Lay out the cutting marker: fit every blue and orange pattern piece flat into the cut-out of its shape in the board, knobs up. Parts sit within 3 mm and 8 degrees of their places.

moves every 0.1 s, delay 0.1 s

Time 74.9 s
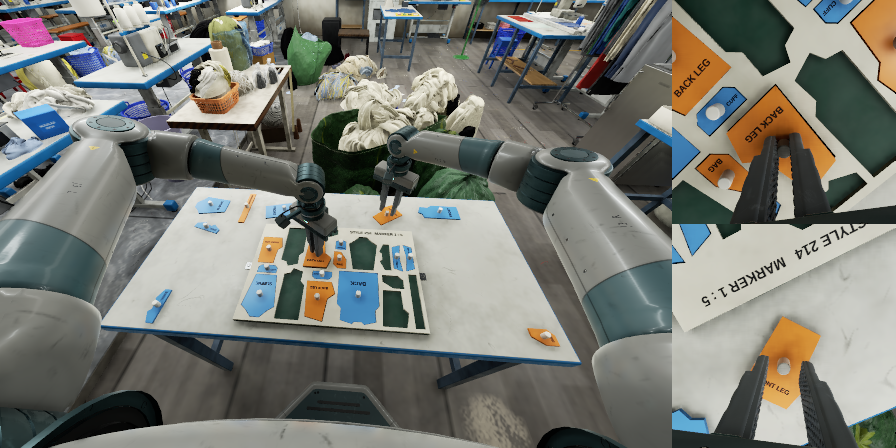C549 R545648400500600500421500562032e596561334 L484648357500600500423500564013e404552344 E504549

R500510499 L500505499
hold
hold
hold
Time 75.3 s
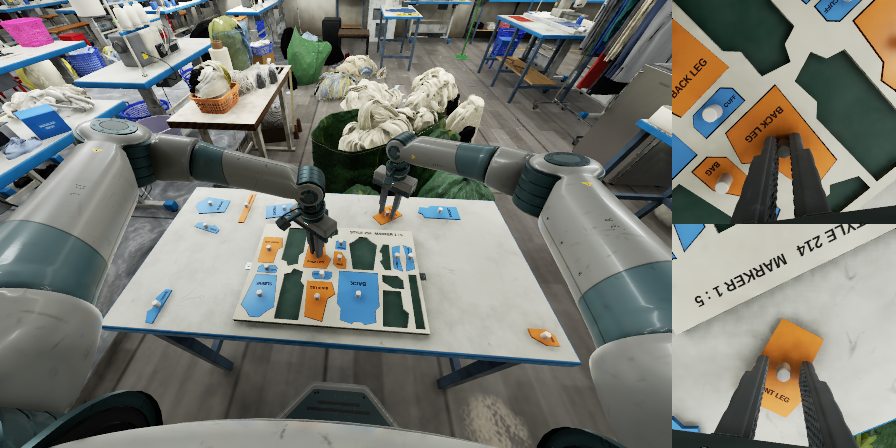C549 R545651400500600500421500561032e595563334 L484649357500600500423500564013e405553344 E504549

hold
hold
R500499499500500500468 L500500499500500500512
hold
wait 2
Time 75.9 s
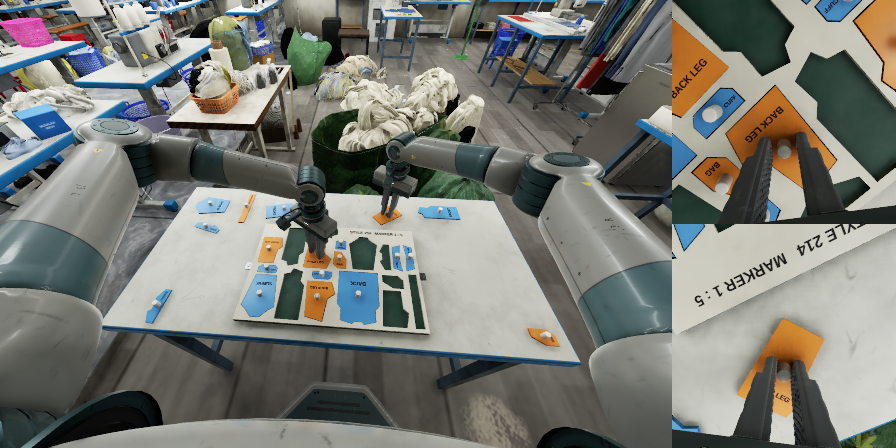C549 R545651400500600500421500561016e595563334 L484649357500600500423500564025e405553344 E504549

R500498498 L500497499
R500491498 L500490499
R500482498500501500500 L499481499501499500507
R500472497500506500500 L497474501501496500500
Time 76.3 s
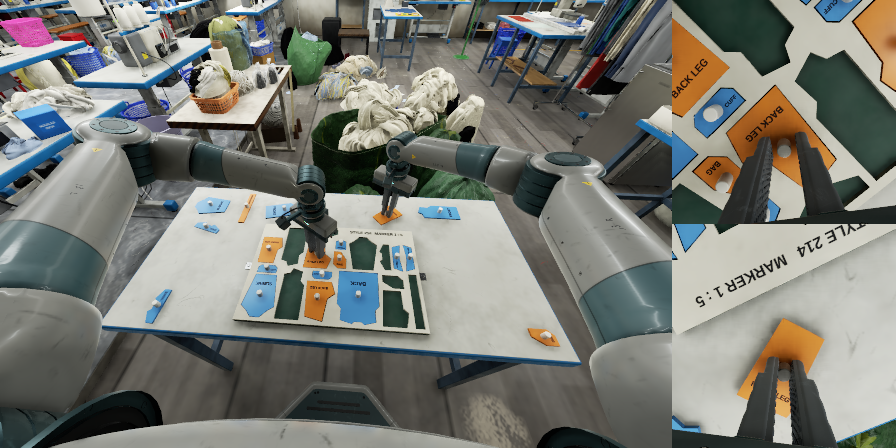C549 R545650400500600500421500561012e595563334 L483648357500600500423500564027e405553344 E504549

R500467493500511500500 L493471503500492500500
R499469485500519500500 L484476507500486500500
R498475477500525500500 L474483512500481500500
R497483467499530500500 L462490519500478500500
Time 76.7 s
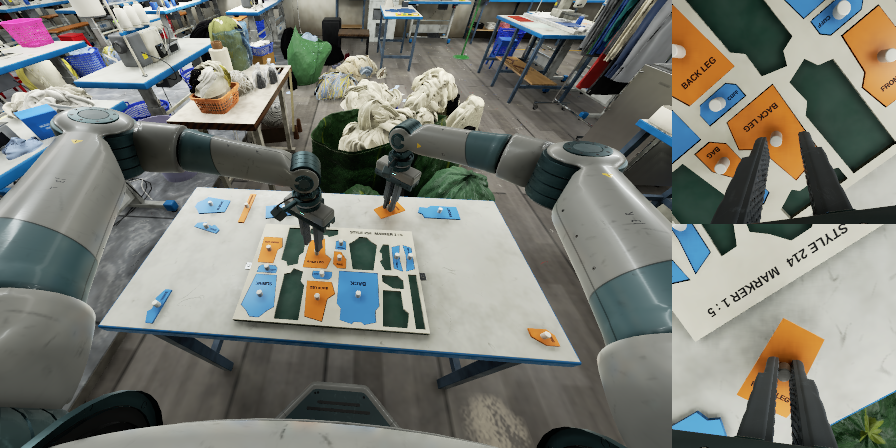C549 R545642399500600500428500569012e598558334 L481641358500600500418500558032e402548343 E504549

R496489460499531500500 L453494525500477500500
R496494454499532500500 L445497529500477500500
R496497450499532500500 L441498531500477500500
R496499448500532500500e522498489 L439499532500477500500e466497482
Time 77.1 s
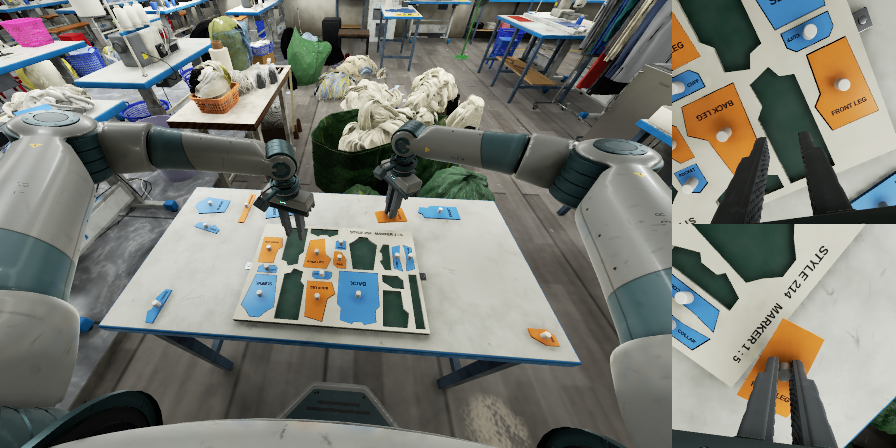C549 R543637385500600500459500591012e606555331 L465638367500600500405500532032e390547338 E504549

R496499448499532500500e520498489 L439499532500476500500e471496482
R495499447499532501500 L438499533501476500500e474496483
R496499448499533501500 L439499533501476500500
R495499448499533500500 L438499533501477501500
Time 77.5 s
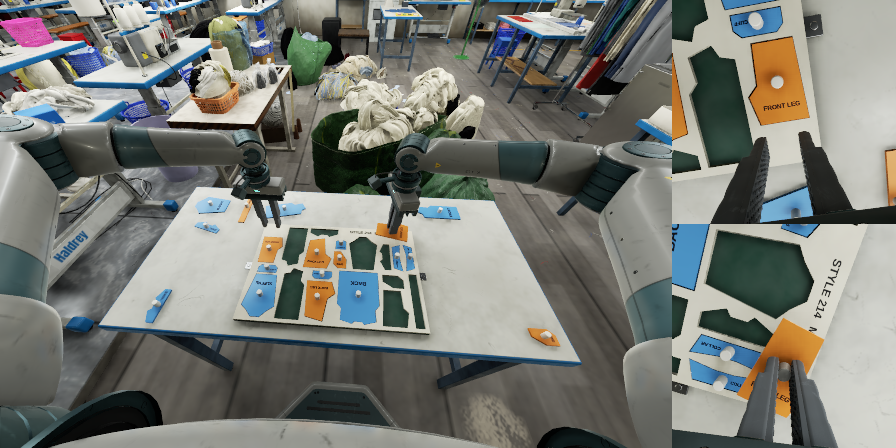C549 R542637368500600500495500600012e614554327 L445638378501600500400501506032e379546332 E504549

R496499448499532500500 L438498533500477501500
R496499448499532500500 L438499532500477501500
R496499448500532500500 L438499533501477500500e490503492
R496499447500532500500 L439499532501476500500
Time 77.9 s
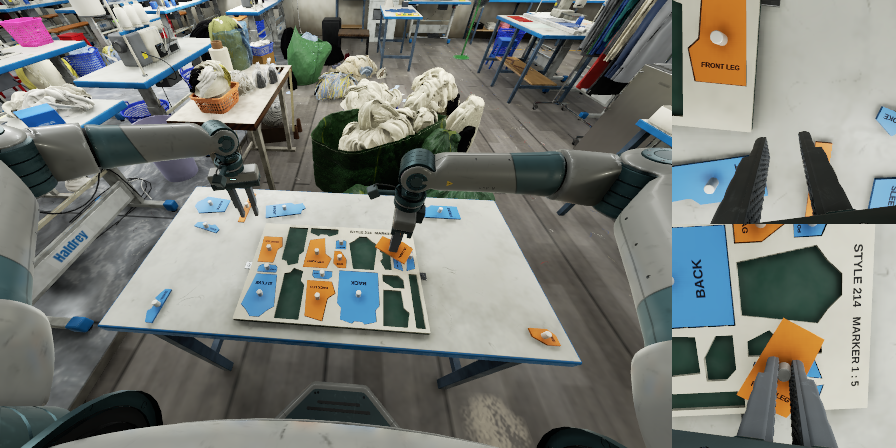C549 R541637352500600500531500595012e619555323 L425638389500600500402500479032e373547327 E504549

R496499447500532500500 L439498533501476500500
R496499447499533500500e505506496 L439499532500476501500
R496500448499533500500e504507497 L439499532500477501500
R496501450499532500500e502510498 L441499531501477501500
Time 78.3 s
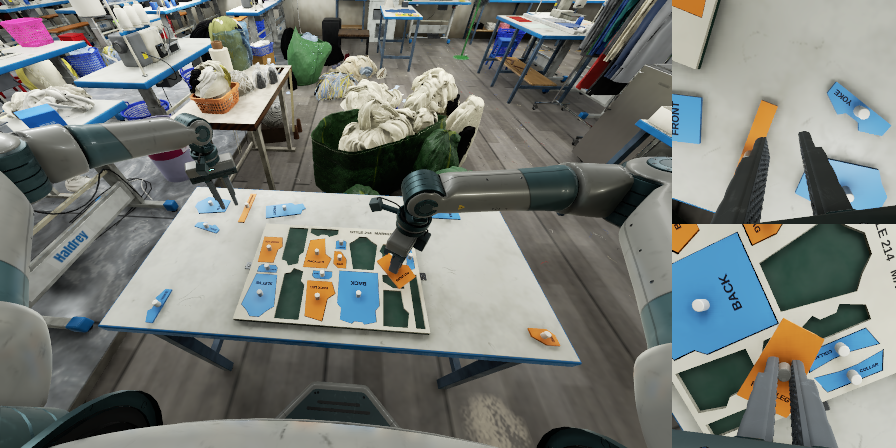C549 R539637337500600501559499581012e622557321 L407638399501600500410501457032e370549325 E504549

R496504453499532500500e500513499 L444499530501477501500
R497508459500532500500 L452501525501477501500
R498512466500532500500 L462504520501477501500
R499517475500528500500 L473508514501480501500
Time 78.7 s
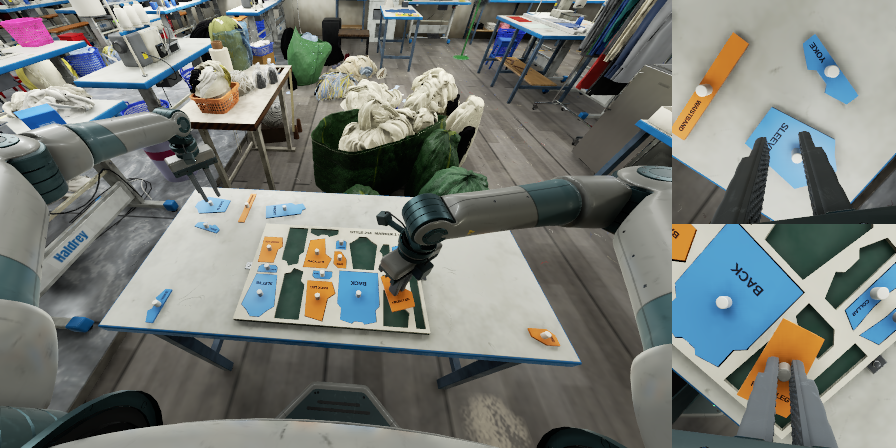C549 R538639320500600500587500550012e622561321 L387639410501600500427500432032e373551327 E504549

R499519483500523500500 L483510510501483501500
R500518490499515500500 L491511505500489501500
R500515495 L496509502
L500506500
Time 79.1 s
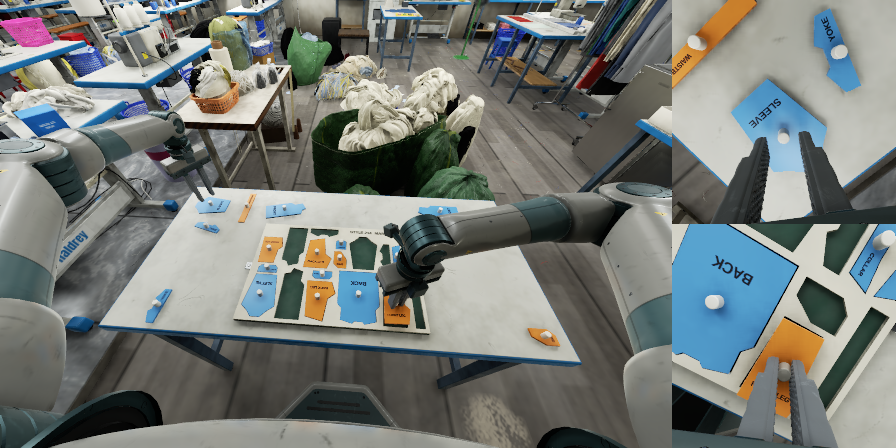C549 R537645315500600500596500527012e621568320 L381642414500600500440500420032e377554330 E504549

hold
R501501499501500500500 L501500498501500500500
hold
hold
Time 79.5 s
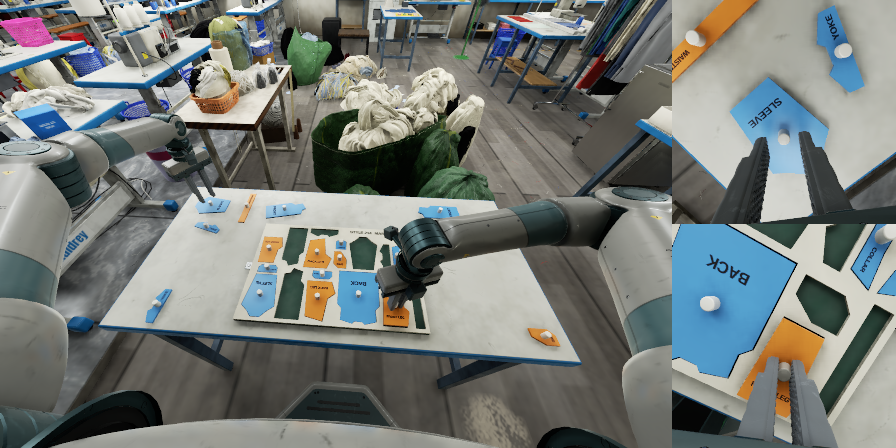C549 R537647315500600500597500526012e621570319 L381644414500600500441500419032e378556330 E504549

hold
L501504499
R501501499 L501511499
R500503499 L501516499
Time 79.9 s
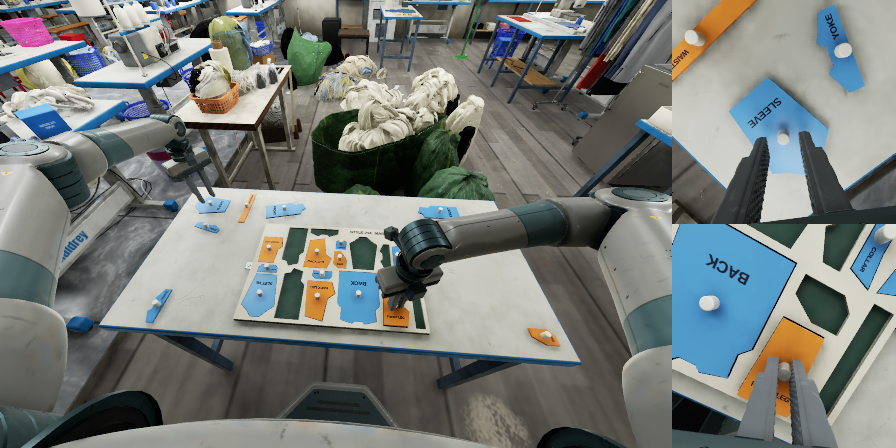C549 R537647315500600500596500526012e621570319 L381644414500600500441500419032e377556330 E504549

R500505499 L501517499
R500505499 L501514499
R501505499 L501510499
hold
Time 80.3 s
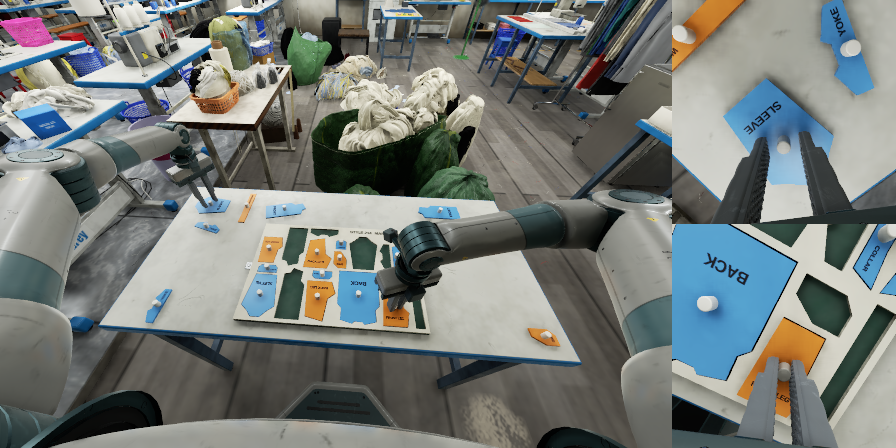C549 R537648315500600500596500526012e621571319 L381650414500600500441500419032e379559331 E504549

hold
R501500499500501501500
hold
hold
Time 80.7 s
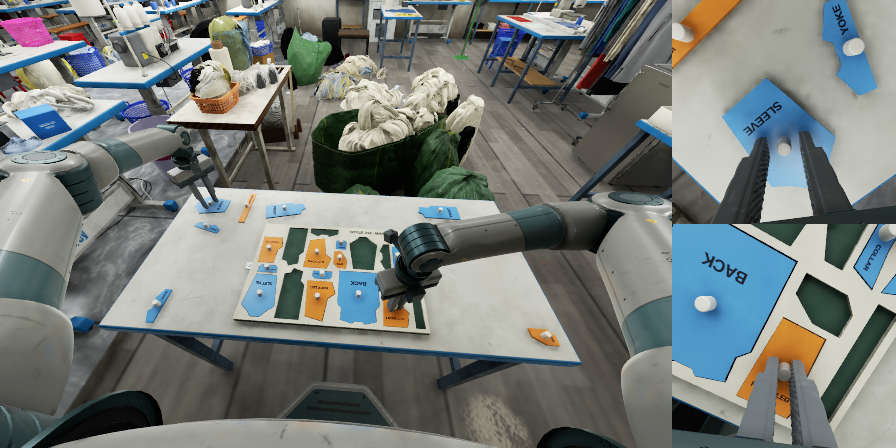C549 R537649315500600500597500526012e621572319 L381651414500600500441500419032e379560331 E504549

R500499499500500500500
hold
hold
L501498498e505498504
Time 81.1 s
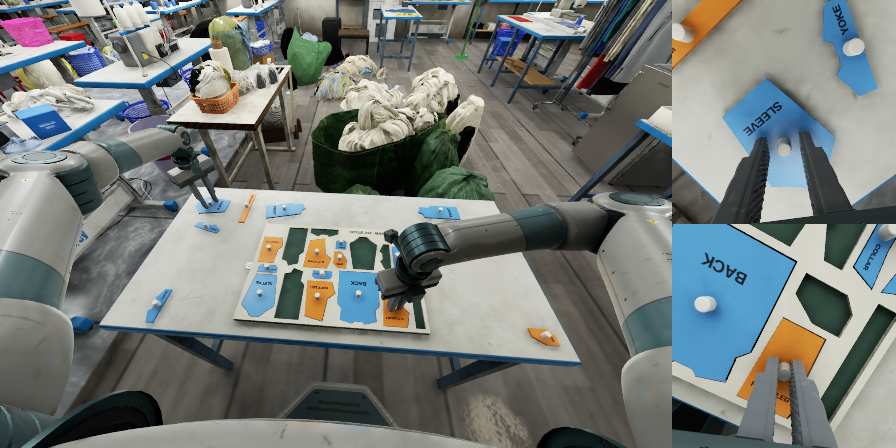C549 R537649315500600500597500526012e621572319 L381651414500600500441500419032e379560331 E504549

hold
hold
hold
hold
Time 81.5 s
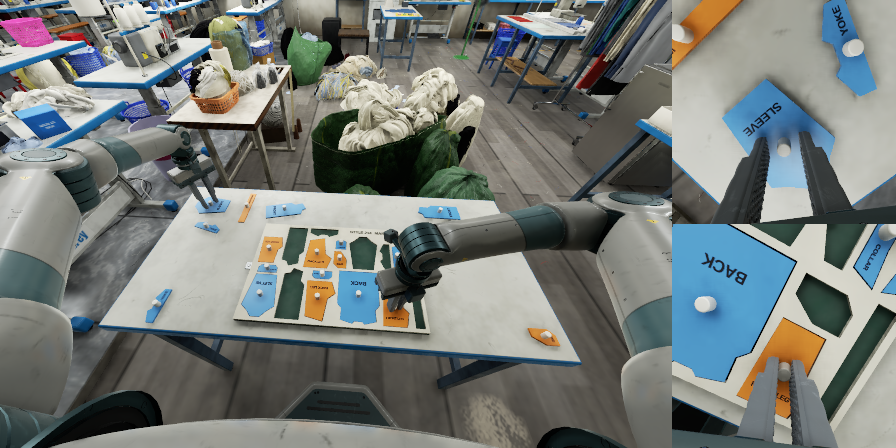C549 R537649315500600500597500526012e621572319 L381651414500600500441500419032e379559331 E504549

R500500499500500500512 L501498499500500500468
hold
hold
R501499499
R501498499 L501497498
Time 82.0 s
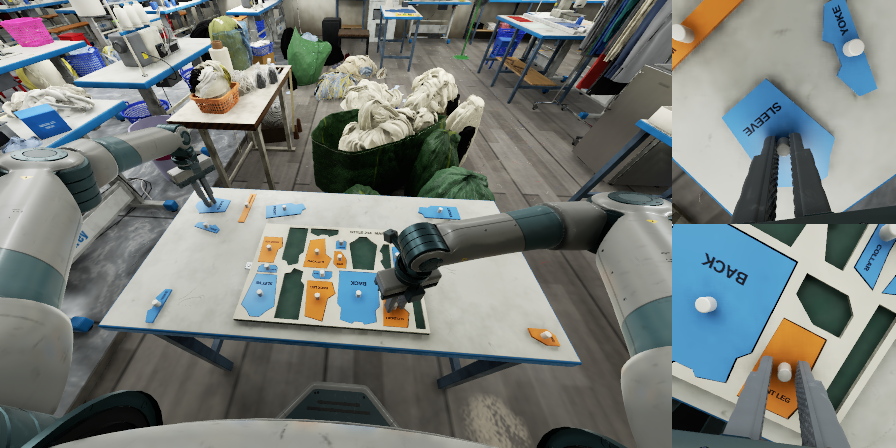C549 R537649315500600500597500526024e621572319 L381651414500600500441500419013e380559331 E504549

R501490499e501491502 L501490498
R501481499500500500508e501485503 L501481498
R503474500e504481502 L504472497500503500500
R506472500e506479500 L508467495500506500500
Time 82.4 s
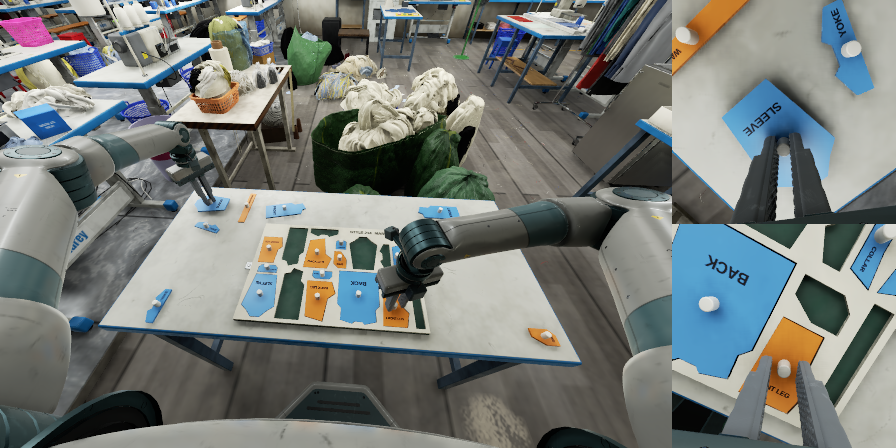C549 R537646315500600500597500526033e621570319 L381648414500600500441500420013e379558331 E504549

R512478500 L517468492500511500500
R518484501 L528474488500515500500
R527491500 L540482483499517500500
R533494500 L550488479499518500500
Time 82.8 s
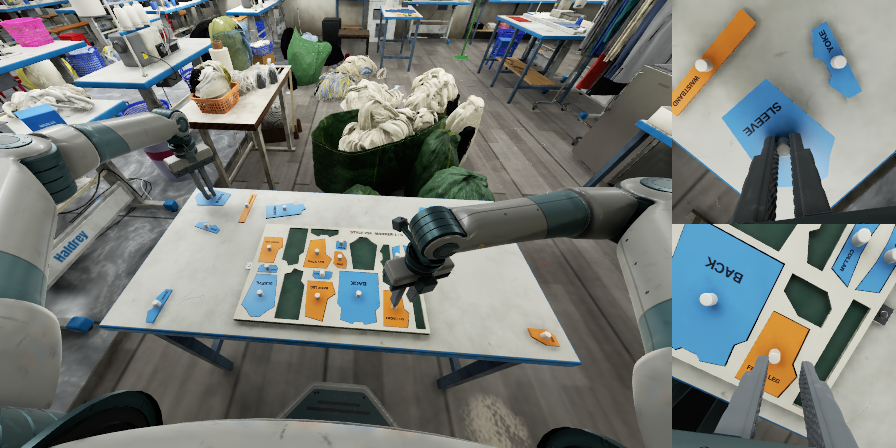C549 R541639315500600500597500526032e625564318 L387639411500600500431500428013e376552329 E504549

R539497499 L558493476500518500500
R541499498 L562496474500518500500e501493502
R543500496 L564498473500518499500e505493503
R543500495 L565498473499518499500
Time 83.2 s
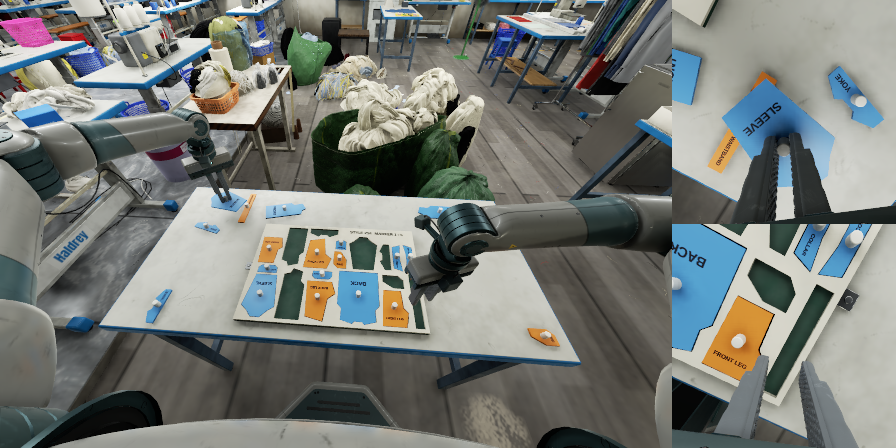C549 R553638315500600500597500526032e636562308 L405637404499600500418500443013e373549327 E504549

R543499494e535489458 L565498473499518499500
R542499493 L565499473499518500500
R542499492 L565499473500518500500
R542499492 L565499473500518500500e521498514
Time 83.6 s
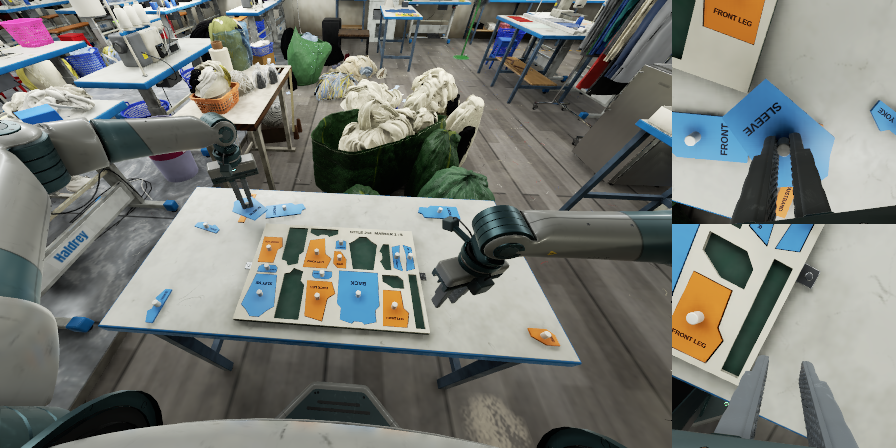C549 R567638314500600500597500526032e647559295 L426637396499600500408499462013e376547329 E504549

R542500491 L565499473500518499500e526497517
R542500490 L564498473500518499500
R542500489 L564499473500518499500
R541499489 L564499474500518499500
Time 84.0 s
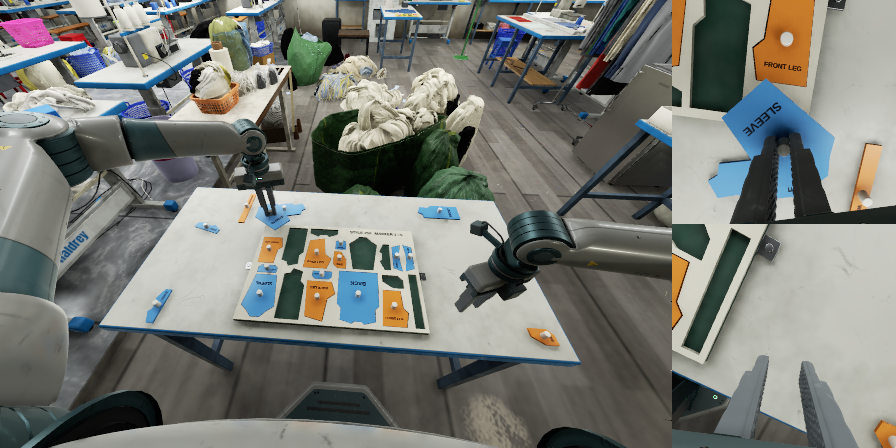C549 R581638311500600499597500526032e656557279 L447637387500600500402500481013e383546334 E504549

R541499488 L564499474500518500500e539500520
R541499488 L564499474499518500500e542501520
R541499487 L564499473500518500500e544499519
R541499487 L564499473500518499500e546502518
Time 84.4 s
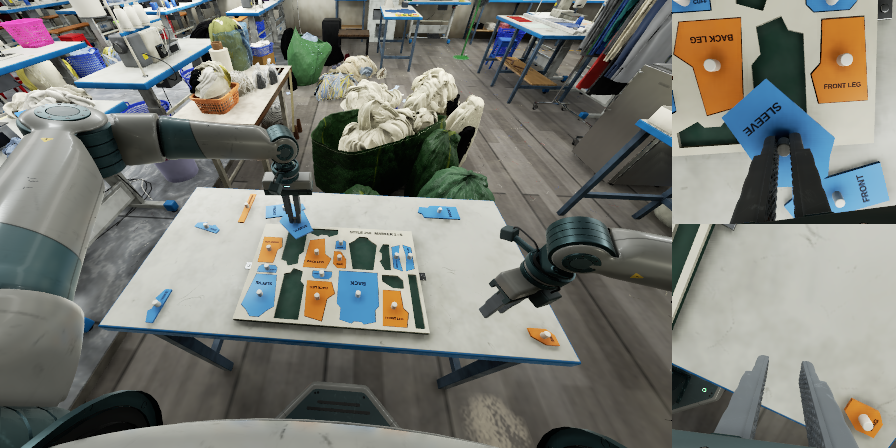C549 R594638308500600500597500526032e662555262 L469637379499600500400499502013e394546341 E504549

R540499486 L564499473500518499500e549503517
R539499486 L564499473500519499500e549503515
R539498486 L563499474500519500500e554502514
R539499486 L562499474500518500500
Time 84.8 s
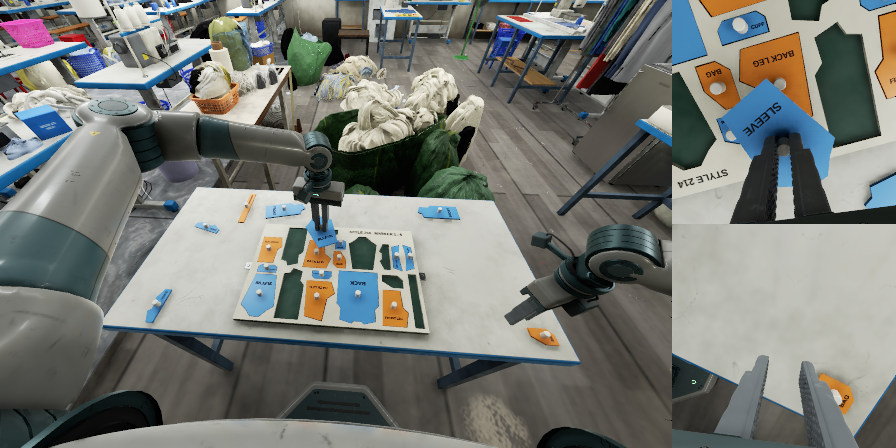C549 R608638303500600500597501526032e665552246 L490637371500600500403500523013e409546346 E504549

R538499486 L560501475500518500500
R536499486 L557503475500518499500
R531501488 L549508478500518499500
R525504490 L540512483500518499500
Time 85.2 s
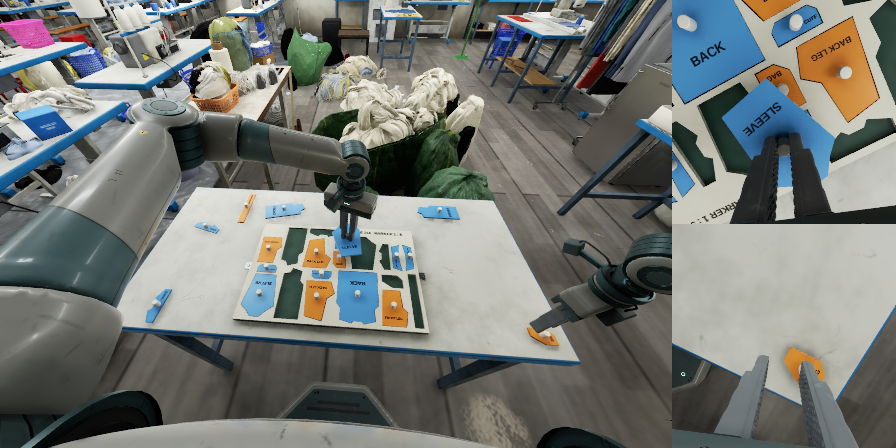C549 R620638299500600500597501526032e665550232 L509638363499600500409499542013e426547350 E504549

R518508493 L528516488500516499500e530512501
R511511495e499501493 L519519492500513499500e522512500
R505512497 L509518495500508500500
R502510498 L504514497
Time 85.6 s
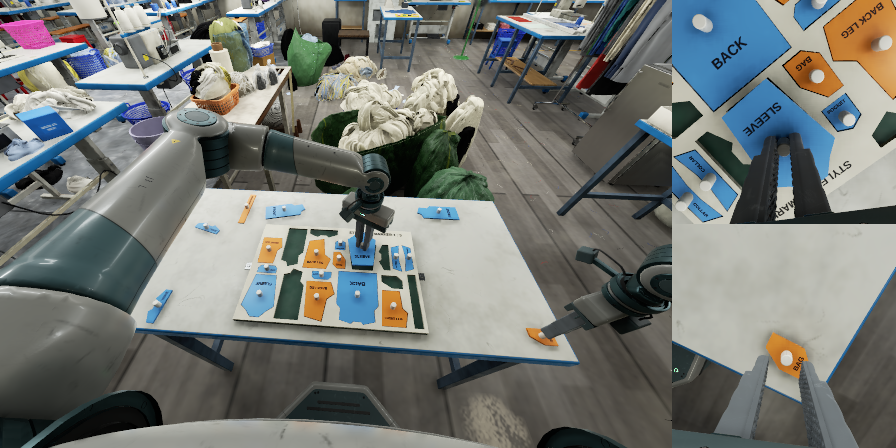C549 R626642297500600500597500526032e665549226 L519644359500600500418500558013e437552350 E504549

R500506499 L500507499
L499503499
hold
hold
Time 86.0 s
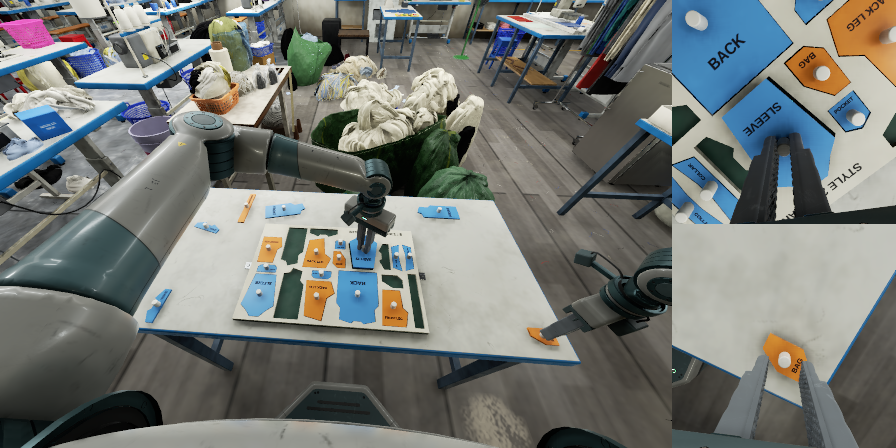C549 R627644297500600500597500526032e665550226 L520646359500600500420500559013e439553350 E504549

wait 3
L498499499
R498498500 L497499500
hold
hold
R499499499 L499499499
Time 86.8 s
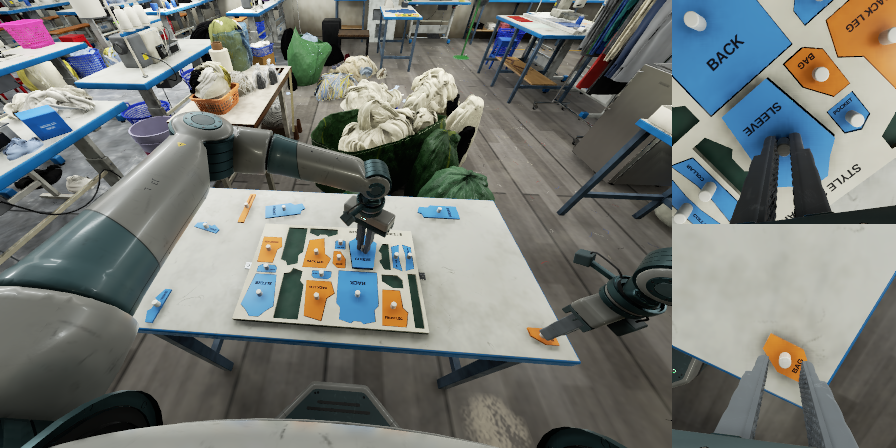C549 R626644297500600500597500526032e665550226 L519646359500600500419500559013e439553350 E504549

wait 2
R499505499501500500500 L499500499
R500511500 L499501500
R500516500 L499503500
R500517500 L499505500
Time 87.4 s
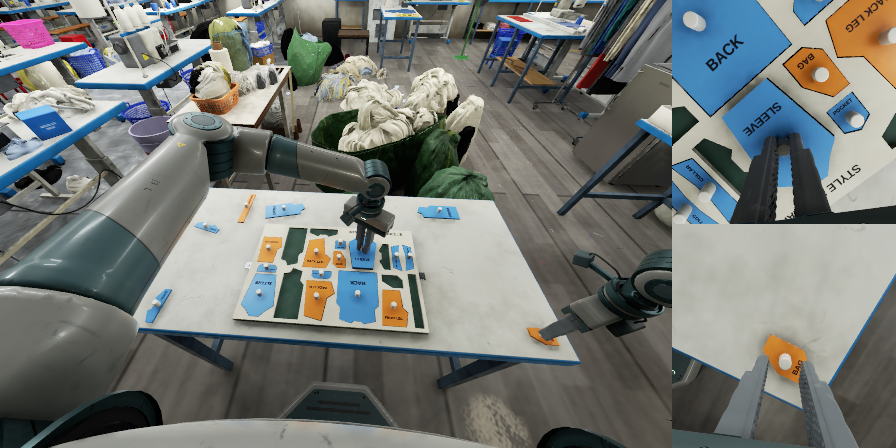C549 R626645297500600500597500526032e665550226 L519647359500600500419500559013e439554350 E504549

R500514500 L499506499
R499510499 L499505499
L499503499
hold
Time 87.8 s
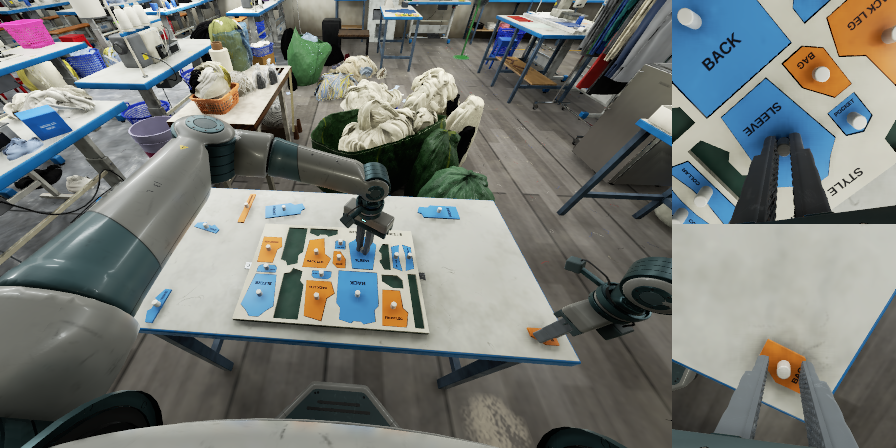C549 R627651297500600500597500526032e665551228 L519649359499600500419500559013e439555350 E504549

hold
hold
R499499499500500500468 L499500499500500500511
hold
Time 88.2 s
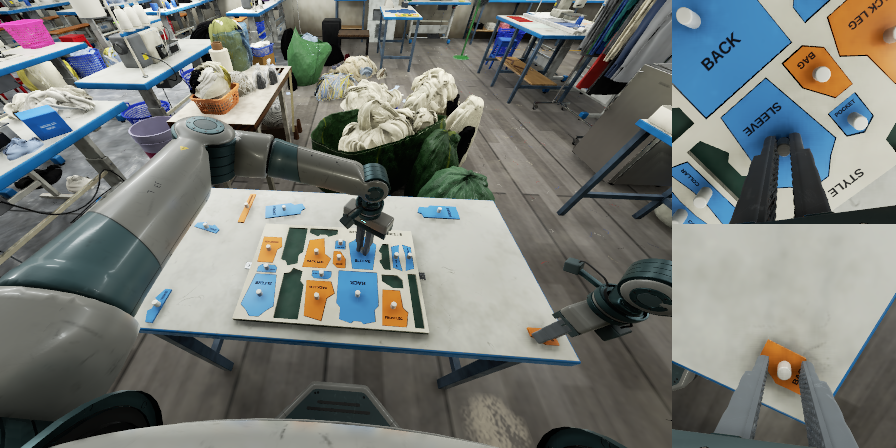C549 R627651297500600500597500526028e665551229 L519649359500600500419500559013e439555350 E504549

hold
hold
R499495499 L499494499
R499487499 L499485499
R498477500 L497477500501499499508
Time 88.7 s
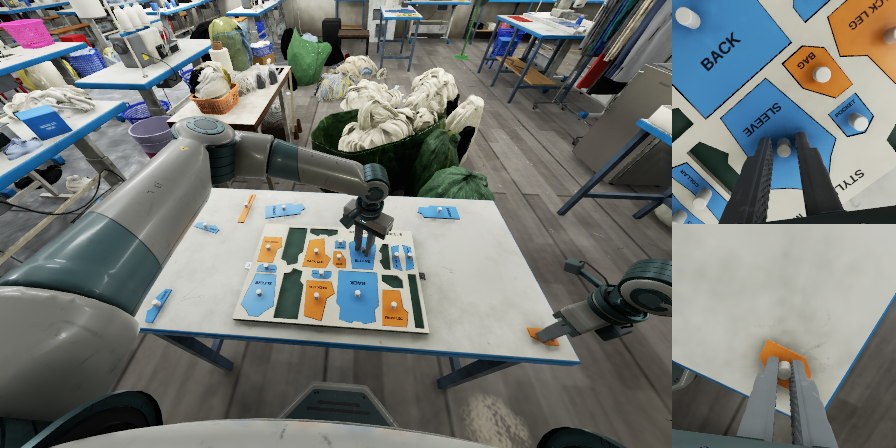C549 R627651297500600500597500526012e665551228 L519649359500600500419500559024e439555350 E504549

R496469501 L494472500500498500500
R490468503 L485474501500495500500
R483472505 L475480504500493500500
R474479509 L462487507500491500500e465489498
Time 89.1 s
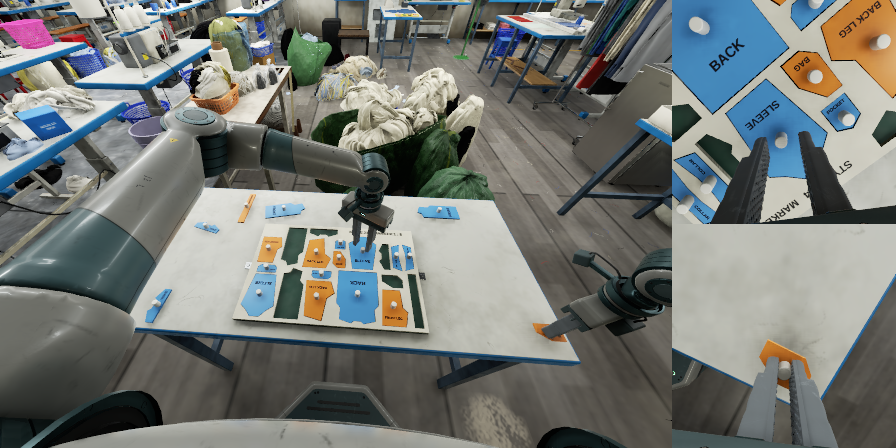C549 R626643298500600501597500526012e665550226 L518641360500600500418500557032e436551351 E504549

R466486513 L449493510500490500500e455492495
R459492516 L438496512500490500500e447494493
R455496517 L432498513500490500500e440495489
R452497518 L428498513500490500500e440495486
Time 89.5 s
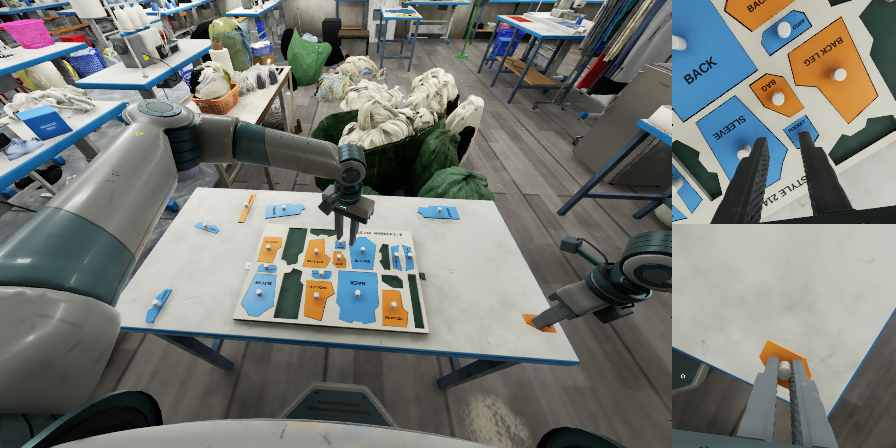C549 R618638301500600500597500526012e665551235 L506638362500600500413500550032e422548349 E504549

R451498518e493507559 L427499513500490500500e440497482
R451498518e490506561 L427499513500490500500e441498480
R451498519 L427499513500490500500e442498477
R451499518 L426500514500490500500e445498475
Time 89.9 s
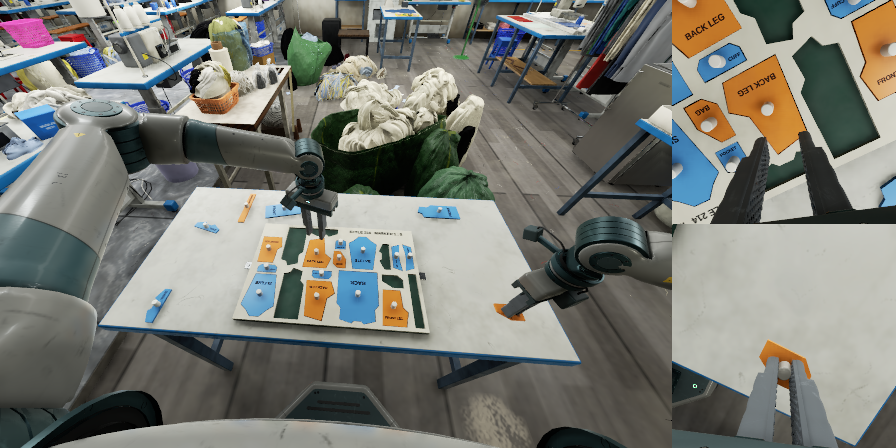C549 R601637308500600500597500526012e664553254 L480638367500600500408500538032e401546344 E504549

R451499519 L426500513500490500500
R451499519 L426499514500490501500
R451499519 L426499513500490501500
R451499518e470505560 L426499514500490501500
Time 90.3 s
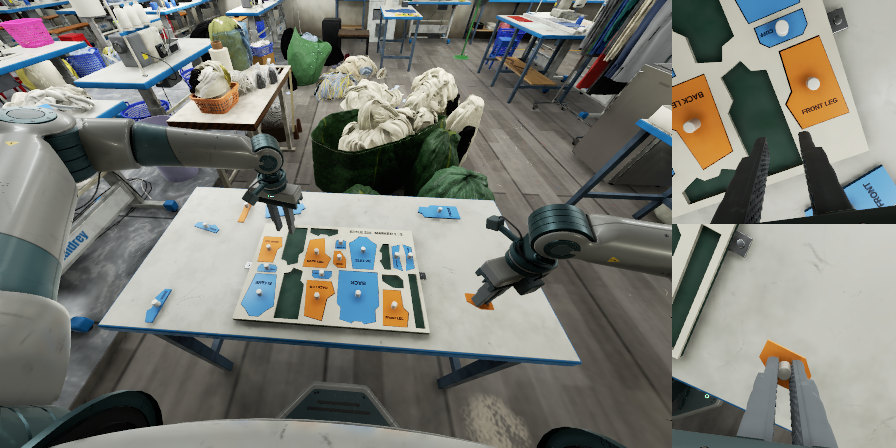C549 R585637314500600500597500526012e658555274 L456638372501600501404500527032e383545335 E504549

R452499518e468505557 L426499513500490500500
R452499518e466503555 L427499514500490500500
R452499519 L427500513500490500500
R451499519 L427500514500490501500
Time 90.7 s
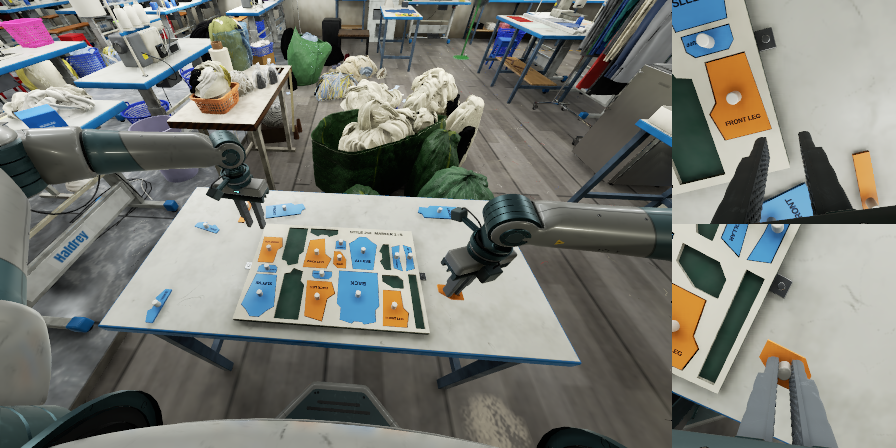C549 R570637321500600500597500526012e649557293 L433638377501600500401501516032e369546324 E504549

R451499519 L427500514500490501500e476502476
R452500518 L428499513500490501500e480501479
R455502517 L431498513500490500500e482500480
R460506515 L438500511500490500500e487502485
